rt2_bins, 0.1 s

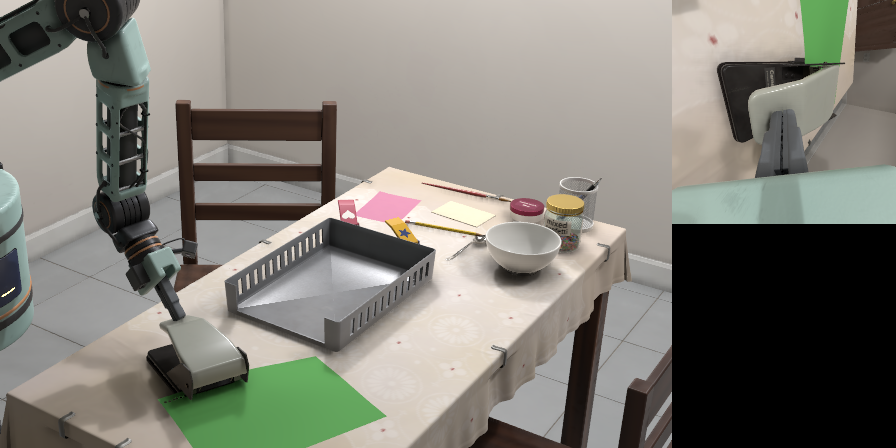R 493 126 69, 70 -14 -70, 69 -15 71, 0. Camera 1554 -1029 995, -50 76 -43, 83 56 2

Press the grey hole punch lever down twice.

0 129 127 133 128 128 128 251
